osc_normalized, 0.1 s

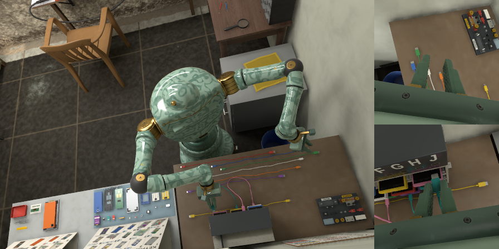R 553 -158 196, 60 -23 -77, -36 -93 0, 14. L 557 398 220, 49 43 -76, 67 -75 1, 25. Base. Camera 727 -106 1577, -41 3 -91, 48 86 -18

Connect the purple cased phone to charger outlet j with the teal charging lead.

[0.008, -0.010, 0.006, 0.000, 0.000, 0.000, 1.00, 0.000, 0.000, 0.000, 0.000, 0.000, 0.000, 0.55, 0.000, 0.000, 0.000]
